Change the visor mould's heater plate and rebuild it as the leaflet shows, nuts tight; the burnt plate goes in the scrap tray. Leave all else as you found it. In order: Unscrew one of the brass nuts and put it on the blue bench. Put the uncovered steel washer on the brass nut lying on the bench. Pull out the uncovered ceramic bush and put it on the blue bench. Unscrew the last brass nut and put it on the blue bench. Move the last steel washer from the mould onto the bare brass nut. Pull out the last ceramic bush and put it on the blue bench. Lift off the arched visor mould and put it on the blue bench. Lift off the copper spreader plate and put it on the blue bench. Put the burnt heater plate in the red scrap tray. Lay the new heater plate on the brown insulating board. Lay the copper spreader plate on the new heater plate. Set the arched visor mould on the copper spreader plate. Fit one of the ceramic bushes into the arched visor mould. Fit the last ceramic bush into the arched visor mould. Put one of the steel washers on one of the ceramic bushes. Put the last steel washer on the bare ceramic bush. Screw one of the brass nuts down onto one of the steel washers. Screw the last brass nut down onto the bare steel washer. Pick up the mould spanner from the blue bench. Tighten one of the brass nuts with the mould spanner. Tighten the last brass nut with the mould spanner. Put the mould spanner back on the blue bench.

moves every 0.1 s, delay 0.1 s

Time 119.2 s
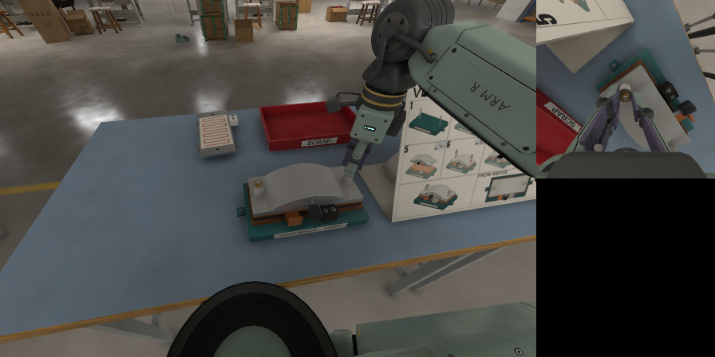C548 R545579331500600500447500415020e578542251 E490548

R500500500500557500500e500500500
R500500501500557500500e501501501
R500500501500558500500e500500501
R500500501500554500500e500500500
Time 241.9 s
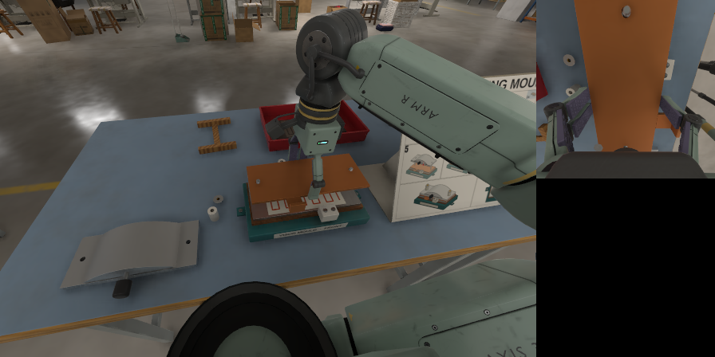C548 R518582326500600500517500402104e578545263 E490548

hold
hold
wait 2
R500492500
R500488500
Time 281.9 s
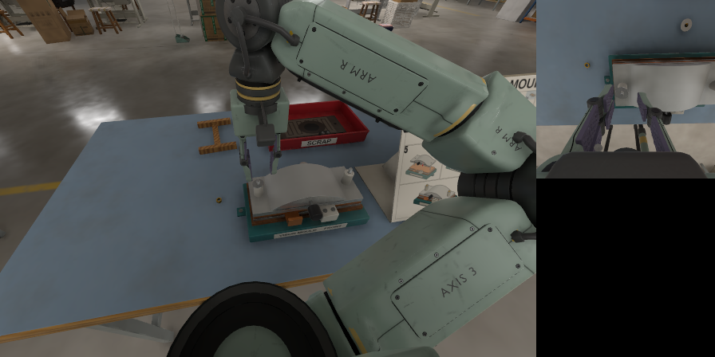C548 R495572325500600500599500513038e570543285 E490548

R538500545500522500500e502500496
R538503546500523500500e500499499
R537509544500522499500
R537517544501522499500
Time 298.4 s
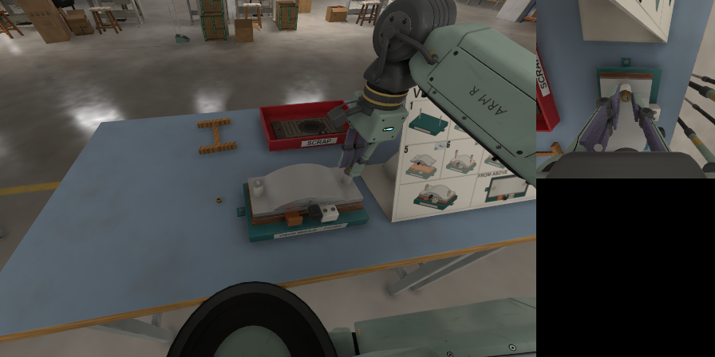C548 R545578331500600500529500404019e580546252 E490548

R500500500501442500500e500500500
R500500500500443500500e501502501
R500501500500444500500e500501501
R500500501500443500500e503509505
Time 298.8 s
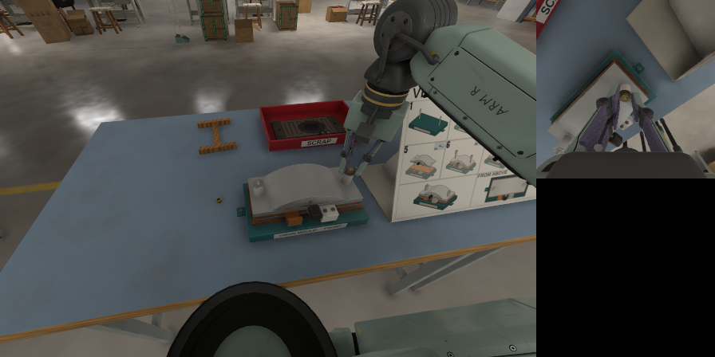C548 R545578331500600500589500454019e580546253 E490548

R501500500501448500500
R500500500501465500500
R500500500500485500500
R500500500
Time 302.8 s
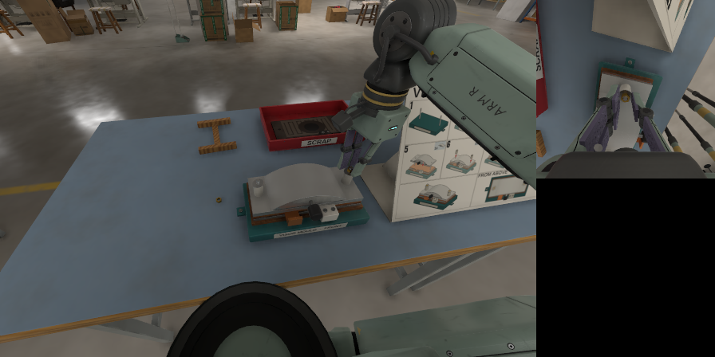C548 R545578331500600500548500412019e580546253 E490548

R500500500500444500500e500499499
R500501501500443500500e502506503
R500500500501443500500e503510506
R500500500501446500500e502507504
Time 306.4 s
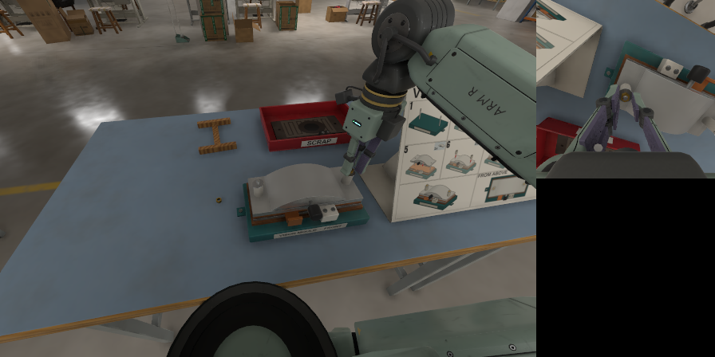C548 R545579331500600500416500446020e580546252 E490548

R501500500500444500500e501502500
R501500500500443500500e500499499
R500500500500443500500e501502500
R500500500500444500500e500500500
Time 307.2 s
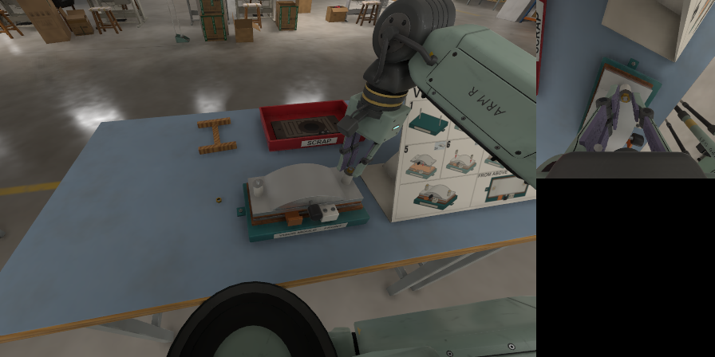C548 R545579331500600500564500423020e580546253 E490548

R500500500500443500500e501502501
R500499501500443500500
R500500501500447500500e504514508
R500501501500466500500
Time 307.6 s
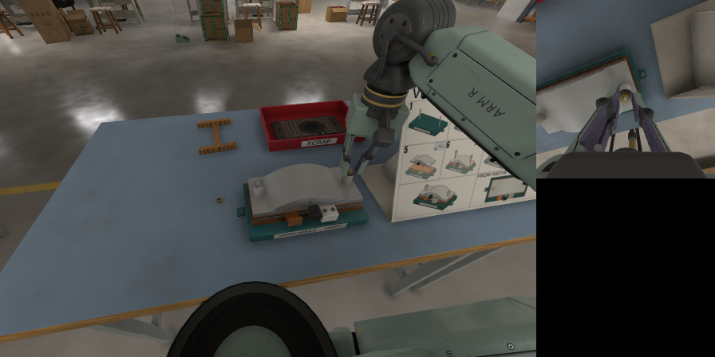C548 R545579331500600500600500493020e581548254 E490548

R500500499500485499500
hold
R500500500
R500500501500504500488
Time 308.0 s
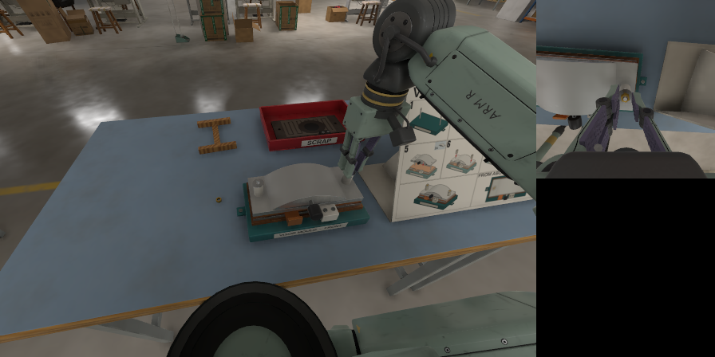C548 R545578331500600500597500523020e581550255 E490548

R500500500500522500500e496487493
R500500500500543501500
R500500499500554500500
R500500499500556500500e495486493
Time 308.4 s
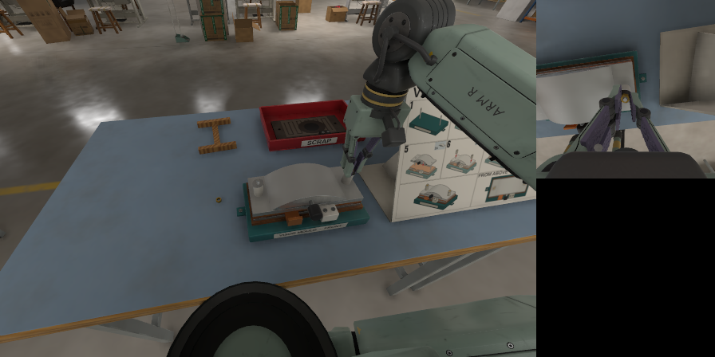C548 R545579331500600500600500494013e580545252 E490548

R499500499500557500500e497493498
R499500500500556501500e501502500
R499500500500556501500e500501500
R499500500500556501500e500501501
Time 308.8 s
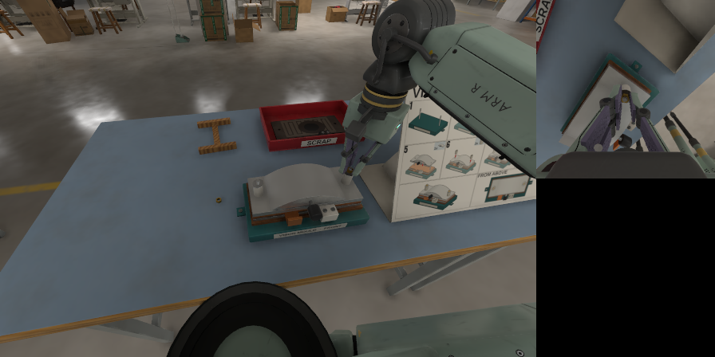C548 R545579331500600500566500425012e578542250 E490548

R499500500500557500500e500500500
R499500500500557500500e501502501
R499500501500556500500e500499500
R499500501500557501500e500500500
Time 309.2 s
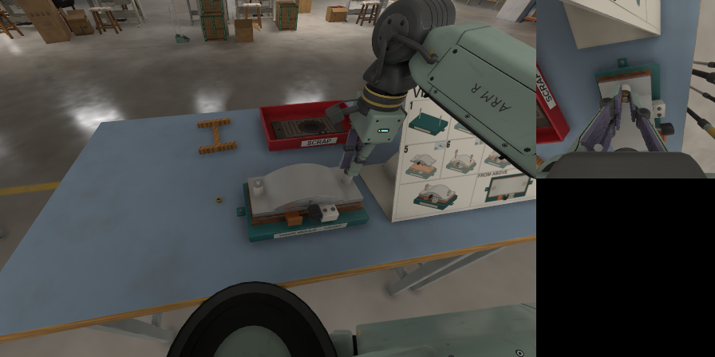C548 R545579331500600500502500400012e578542250 E490548

R500500501500558501500e500500500
R500500501500557500500e501502501
R500500501500556500500e501502501
R500500501500556500500e500500500
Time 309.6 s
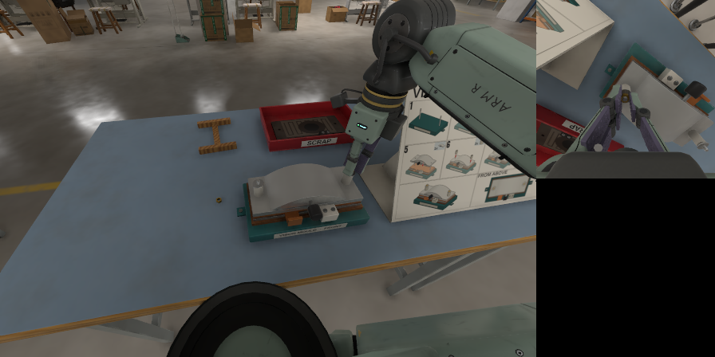C548 R545579331500600500423500437012e578542250 E490548

R500500501500556500500e499498499
R500500501500553500500e499498499
R500500501500535500500
R500500500500511500510
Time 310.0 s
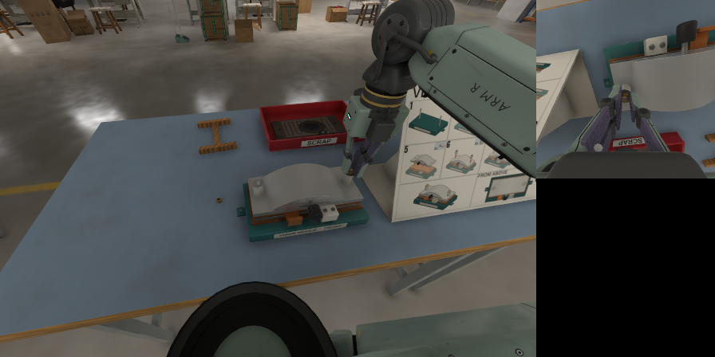C548 R545579331500600500400500508012e578541250 E490548

R500500500500481500507
R500500500500458500500
R500500500500445500500e505513506
R500500500500443500500e501502501
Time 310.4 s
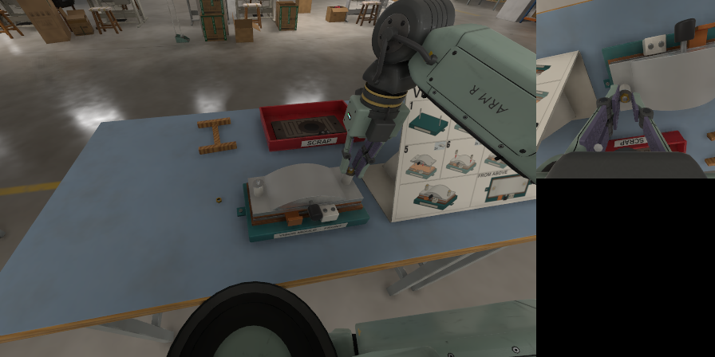C548 R545579331500600500400500492019e580545252 E490548

R501499499501444499500e500500500
R501500500501443500500e500500499
R500501500500444500500e500501500
R500500500500443500500e500500500
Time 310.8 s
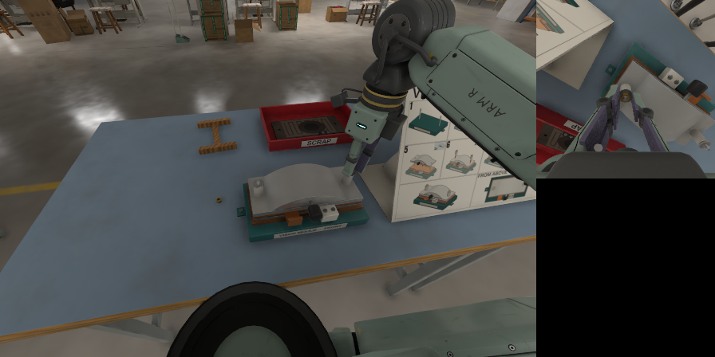C548 R545579331500600500436500424019e580546252 E490548

R500499500500443500500e500499500
R501500500500443500500e501502501
R500501500500443500500e500500500
R500500500500444500500e501502500
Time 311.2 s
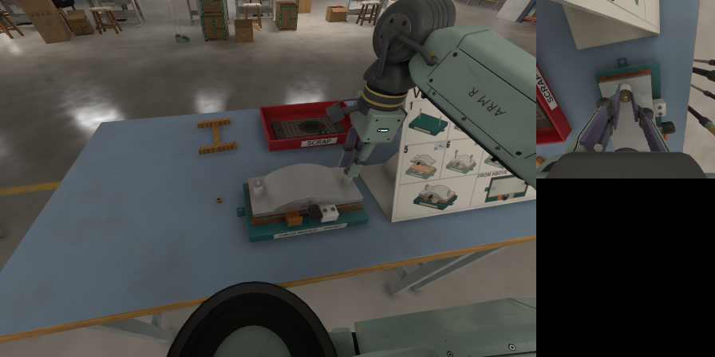C548 R545579331500600500500500400019e580546253 E490548

R500499500501444500500e500499499
R500500500501443500500e499497497
R501501500500444499500e499498499
R500500500500444499500e499499501
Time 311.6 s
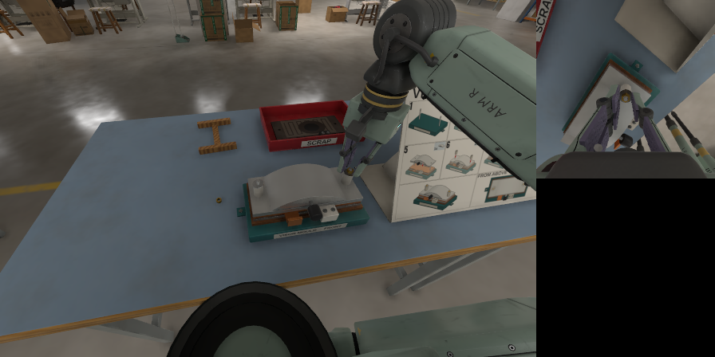C548 R545579331500600500579500438019e580546252 E490548

R500499501500443500500e503509506
R500500501500447500500
R500501500500465500500
hold
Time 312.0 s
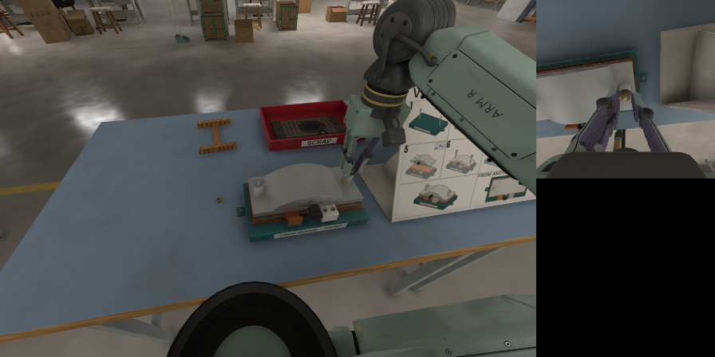C548 R545579331500600500599500511019e581549254 E490548

R500499500500498500500
hold
R500500500500504500489
R500500500500522500500e497488493
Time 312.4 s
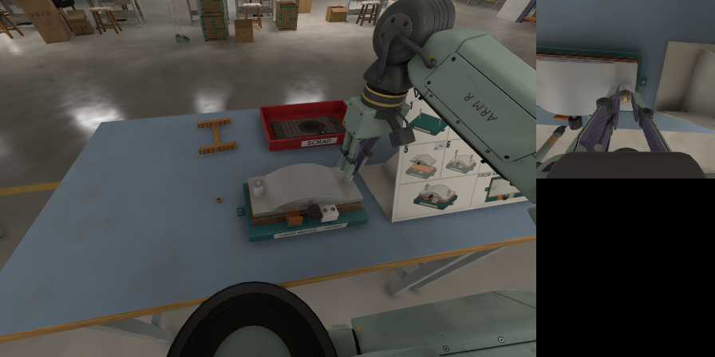C548 R545579331500600500597500523019e582551256 E490548

R500500500500542500500
R500500499500553500500
R500500499500557500500
R500500499499557500500e495489494
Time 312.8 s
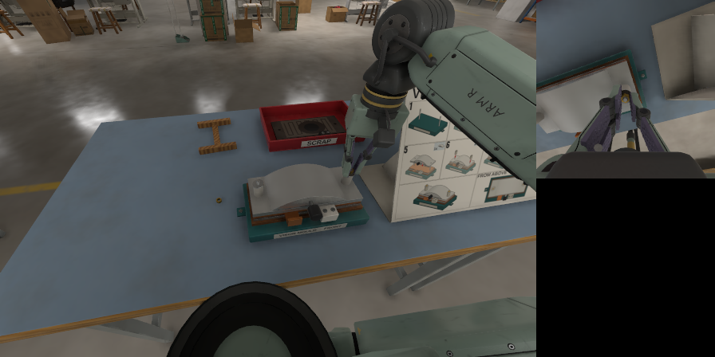C548 R545579331500600500597500475013e580545252 E490548

R500500499499556500500e499498499
R499500500500556501500e501502501
R499500500500556500500e500499499
R499500500500556500500e500501500
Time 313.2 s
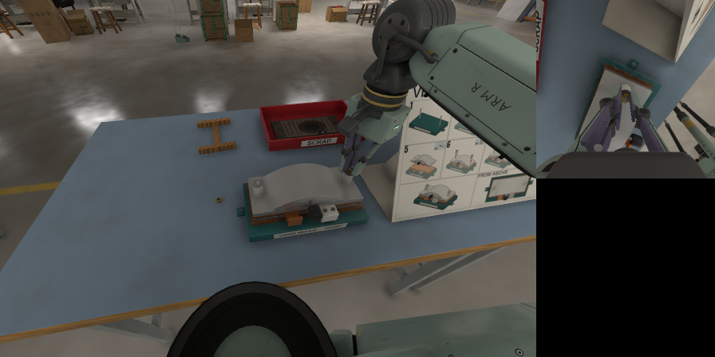C548 R545579331500600500549500413012e578542250 E490548

R499500500500556500500e501503501
R499500500500557501500e501502500
R499500500500556501500e500499499
R499500501500556500500e500499500
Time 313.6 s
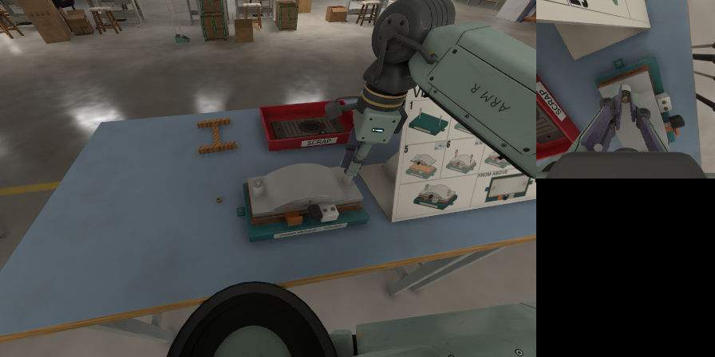C548 R545579331500600500472500404012e578542250 E490548

R499500501500558500500e500501501
R499500501500557500500e500501501
R500500501500557500500e501502501
R500500501500557500500e500500500
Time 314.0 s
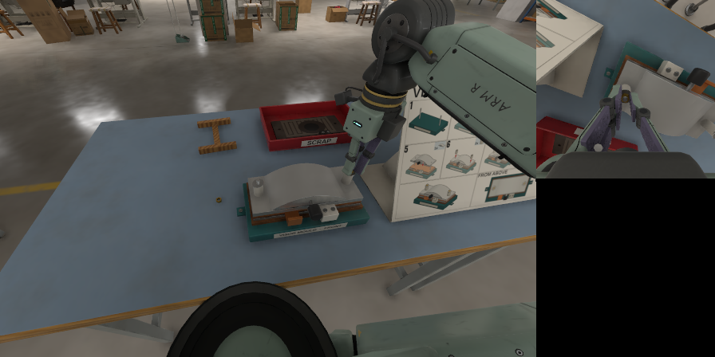C548 R545579331500600500412500452012e578542251 E490548

R500500501500554500500e501502501
R500500501500534500490
R500500500500510500510
R500500500500480500507
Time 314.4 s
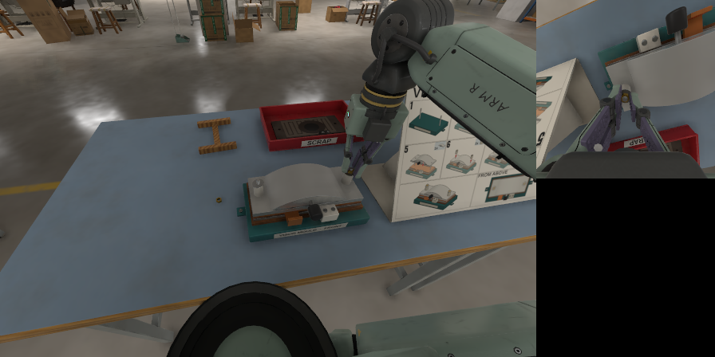C548 R545579331500600500402500519012e578542251 E490548

R500500500500457500500e506515506
R500500500501445500500e505513505
R500500500501444500500e501503500
R500500500500443500500e501502500
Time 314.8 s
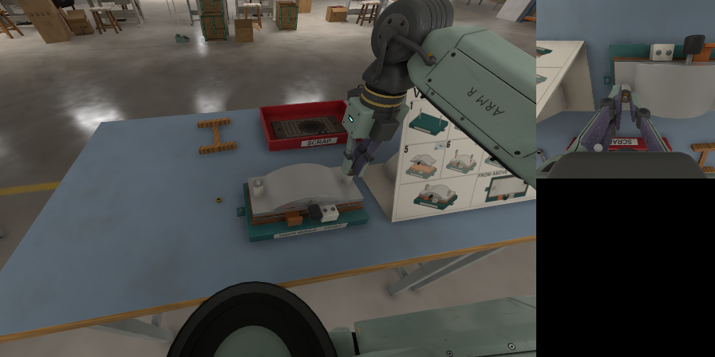C548 R545579331500600500404500473014e580546253 E490548

R501500500500444500500e500500500
R501500500500443500500e499496497
R501500499500443500500e499498498
R500500499500443500500e500500499
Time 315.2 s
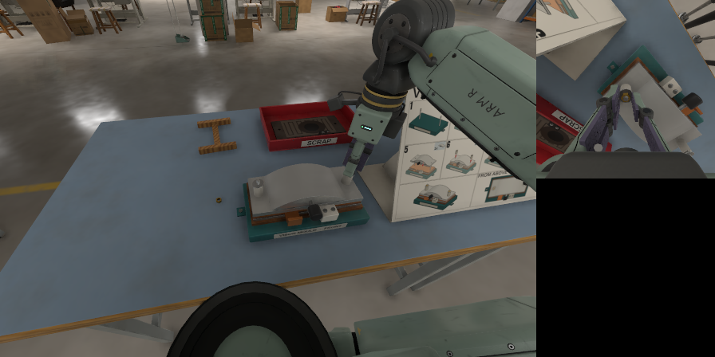C548 R545579331500600500444500417019e580546252 E490548

R500500500500443500500e500500500
R500500500500444500500e501501501
R500500500500444500500e500499500
R500500501501444500500e500501501
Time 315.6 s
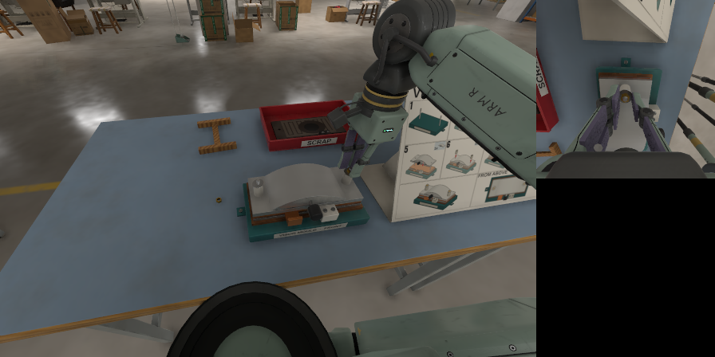C548 R545579331500600500530500405019e580546252 E490548

R500500501501443500500e500501500
R500500500500444500500e500500500
R500500500500442500500e501502502
R500500500500444500500
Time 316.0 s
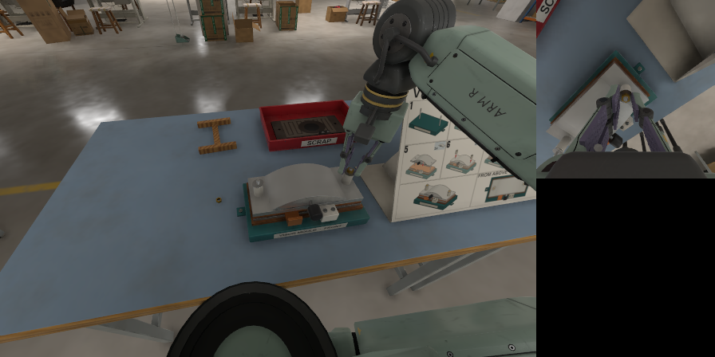C548 R545579331500600500584500446019e580546252 E490548

R500500501500448500500e502506503
R500501501500466500500e499497498
hold
hold
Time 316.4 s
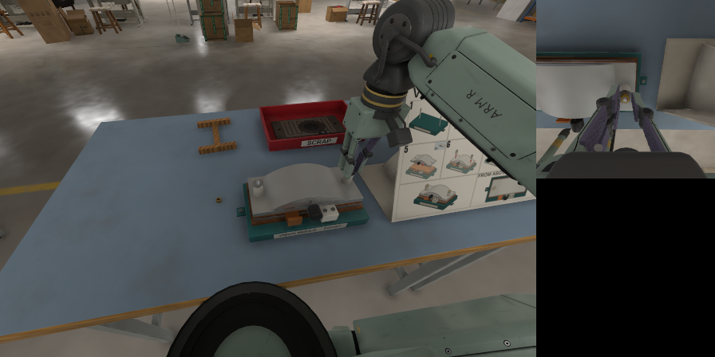C548 R545579331500600499598500521019e581548254 E490548

hold
R500500500500522500489
R500499500500544500500
R501499499500556499500e493482490
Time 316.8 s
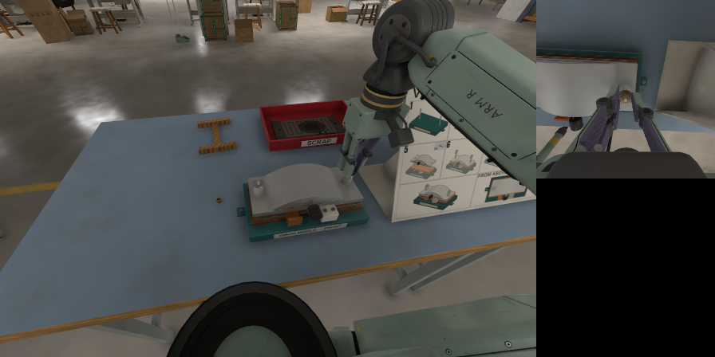C548 R545579331500600500599501514019e580547253 E490548

R500500499500557500500e496490494
R499500500500557500500e499498498
R499500500500556500500e500500500
R499500500500556500500e501502501
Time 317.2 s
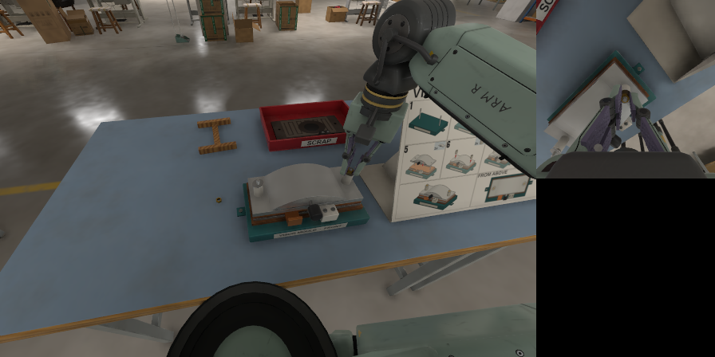C548 R545579331500600500585500447012e578542250 E490548

R499500500500556501490e500499499
R499500500500557501500e500500500
R499500500500558500500e500500500
R499500501500557500500e501502501
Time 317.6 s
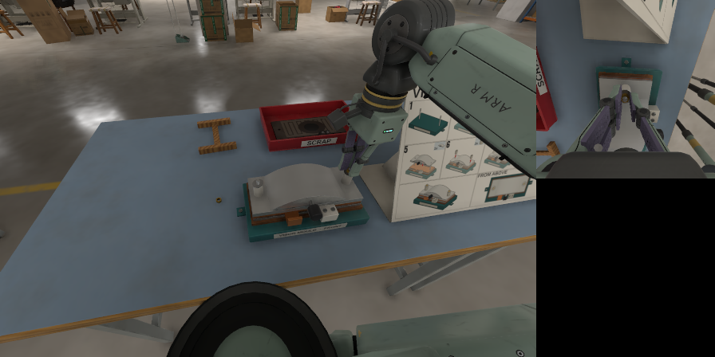C548 R545579331500600500513500401012e578542250 E490548

R499500501500557500500e501502501
R500500501500556500500e500500500
R500500501500556500500e499498500
R500500501500556500500e500500500
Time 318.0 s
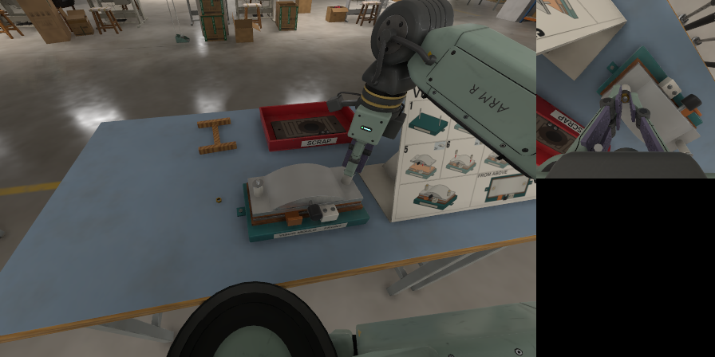C548 R545579331500600500437500422012e578542251 E490548

R500500501500557500500e501502501
R500500501500558500500e500500500
R500500501500554500500e500500500
R500500501500535500500
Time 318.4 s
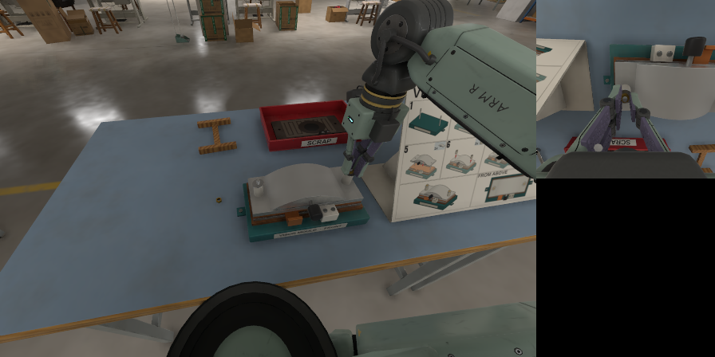C548 R545579331500600500400500490012e578542251 E490548

R500500500500510500510
R500500500500480500508
R500500500500458500500
R501500500501446500500e505513505
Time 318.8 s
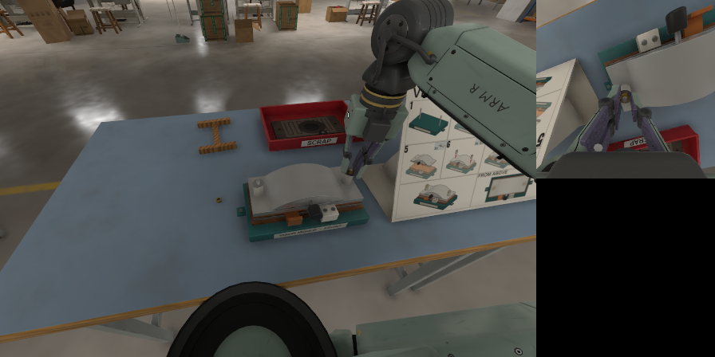C548 R545579331500600500401500517015e579543251 E490548

R500500500501443500500e501502500
R500500499500443500500e500500500
R500500500500444500500e499498500
R501500500500443500500e500501501
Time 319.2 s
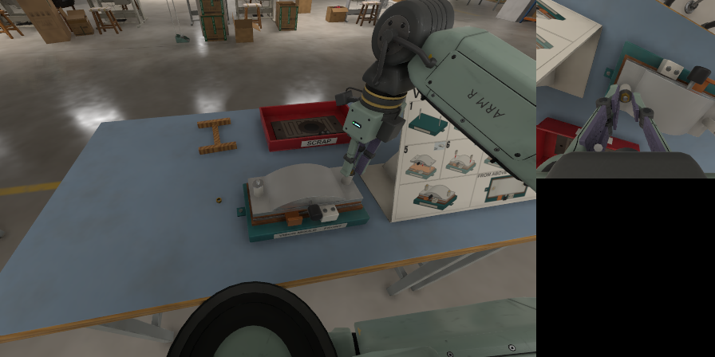C548 R545579331500600500422500438020e580546253 E490548

R501500500500443500500e500500499
R500500500500444500500e499496498
R500500500501443500500e499498499
R500499500501443500500e500499499
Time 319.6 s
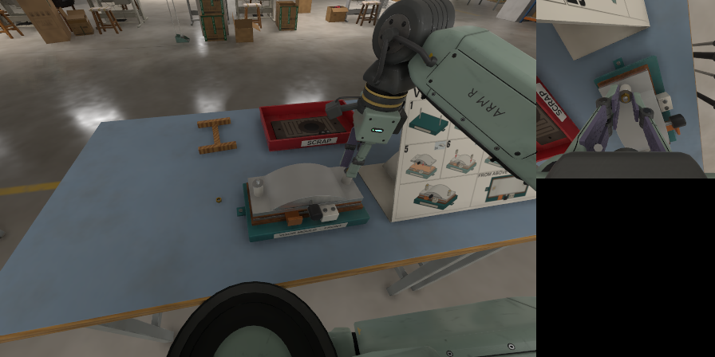C548 R545579331500600500489499401020e580546252 E490548

R500500500500444500500e500500500
R500500500500444499500e501502501
R500501500500443500500e500500500
R500500501500444500500e500500501
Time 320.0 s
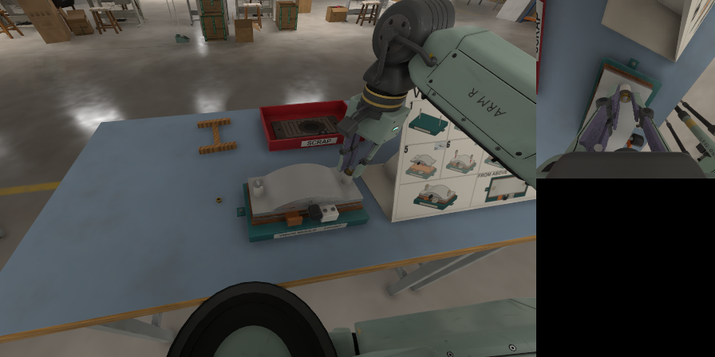C548 R545579331500600500556500417020e580546252 E490548

R501500501500444500500e500500500
R500500500501444500500e503510505
R500500500501446500500
R500500500500464500500
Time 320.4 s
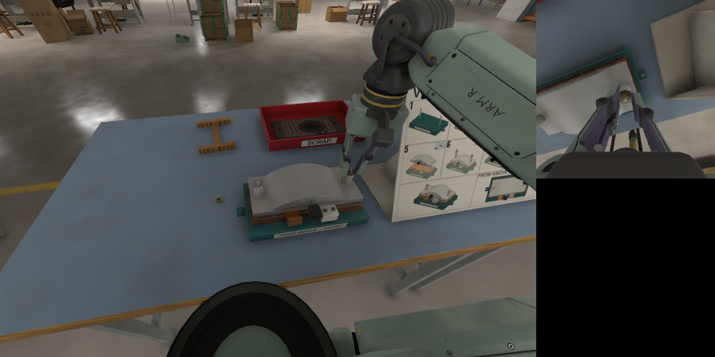C548 R545579331500600500598500482020e580547253 E490548

hold
hold
hold
R500500500500522500488e497488493
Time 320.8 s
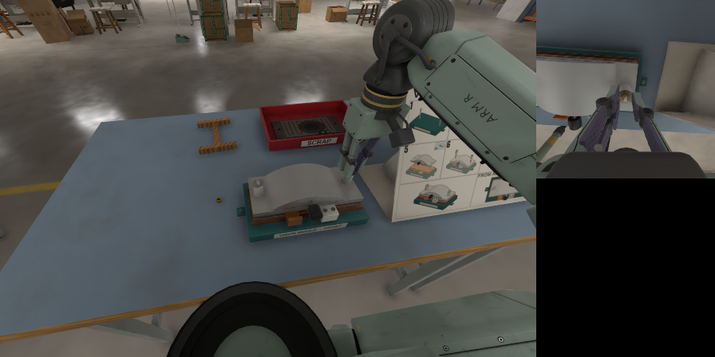C548 R545579331500600500597500523020e582551255 E490548

R500500500500544500500
R500500499500555500500
R500500500500556500500
R499500500500556500500e494486493
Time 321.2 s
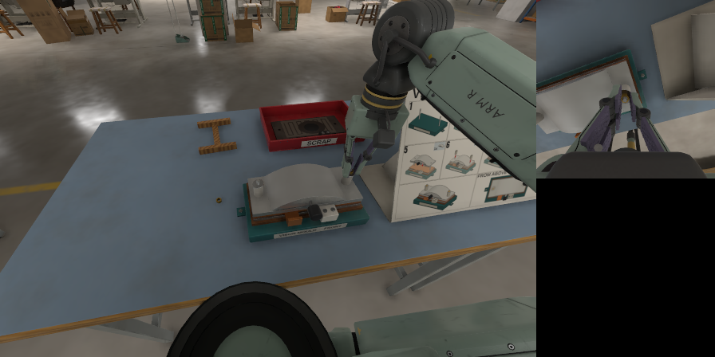C548 R545579331500600500599500484013e580545252 E490548

R499500500500557500500e498496498
R499500500500557500500e501503501
R499500500500557501500e501502501
R499500500500556501500e500500500
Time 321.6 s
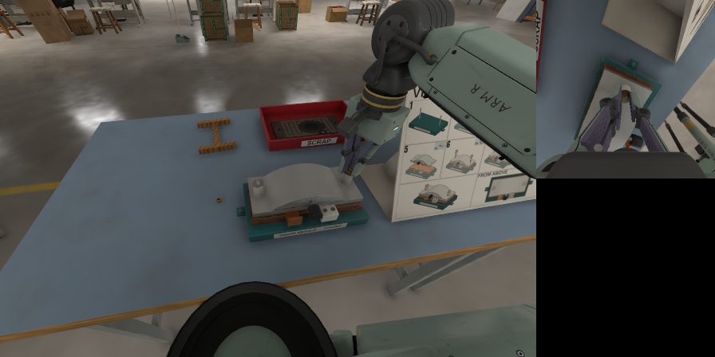C548 R545579331500600500557500418012e578542250 E490548

R499500501500556501500e500500500
R499500501500557500500e501502501
R499500501500557500492e500501501
R500500501500556500500e501502501
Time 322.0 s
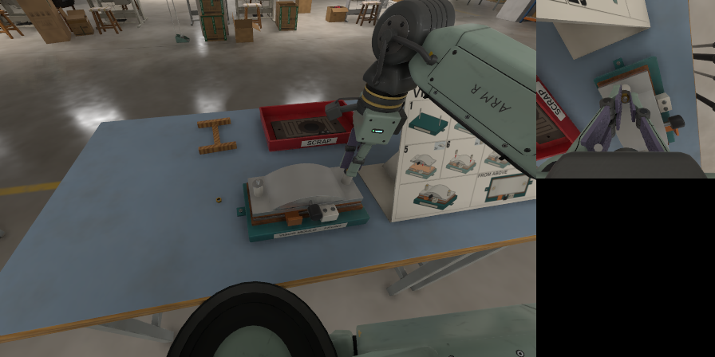C548 R545579331500600500472500404012e578542250 E490548

R500500501500557500500e500500500
R500500501500557500500e501501500
R500500501500557500500e500500500
R500500501500556500500e501502501
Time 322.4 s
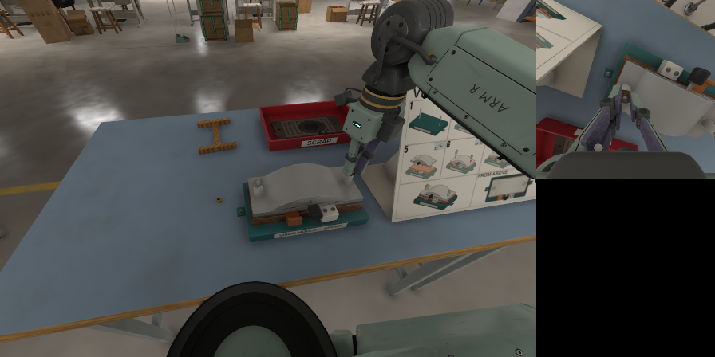C548 R545579331500600500417500445012e578542250 E490548

R500500501500553500500e499498499
R500500501500534500500
R500500500500511500510
R500500500500481500508
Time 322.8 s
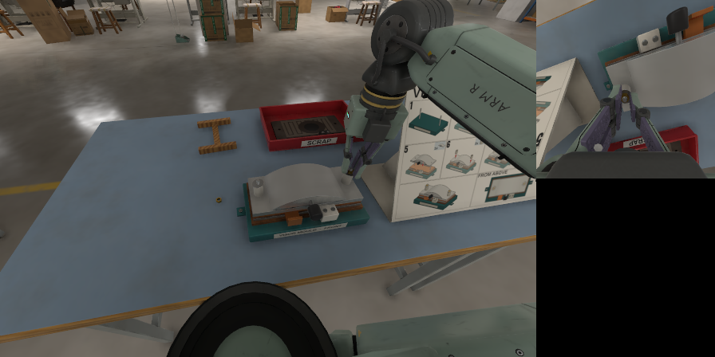C548 R545579331500600500402500519012e578541250 E490548

R500500500500457500500
R500500500500445500500e506514507
R500500500500444500500e502505503
R501500499501443499500e500501500
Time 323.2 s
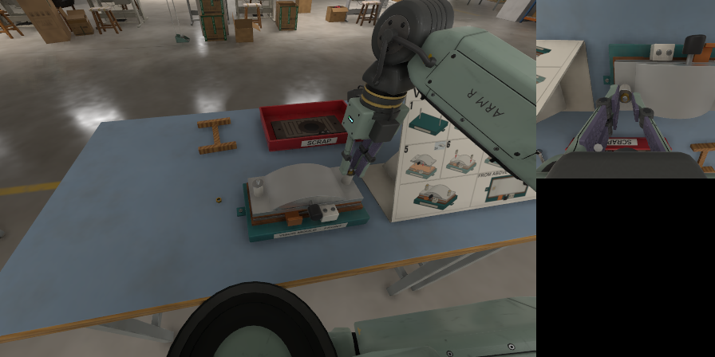C548 R544579331500600500404500473020e580546253 E490548

R501500500501443500500e500501499
R501500500500444500500e499498499
R500500500500444500500e499497499
R500500500500444500500e499497499
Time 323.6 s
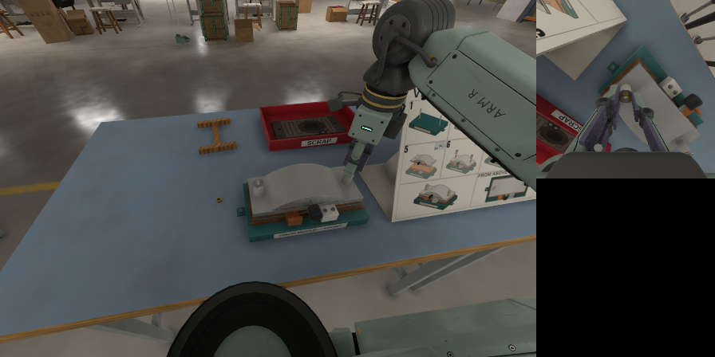C548 R545579331500600500453500412020e580546252 E490548

R500500500500444500500e501502501
R500500500500445500500e500500500
R500500500501443500500e500501500
R501500500501444500500e500500499
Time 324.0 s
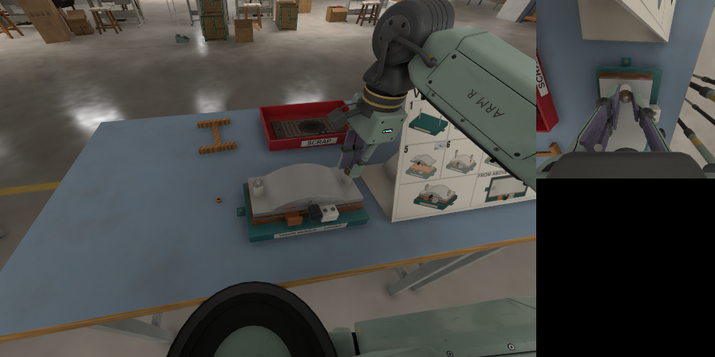C548 R545579331500600500520500402020e580546252 E490548

R500500500500442500500e500500500
R500500501500444499500e501502502
R500500501500444499500e500499500
R500500500500444500500e502505503
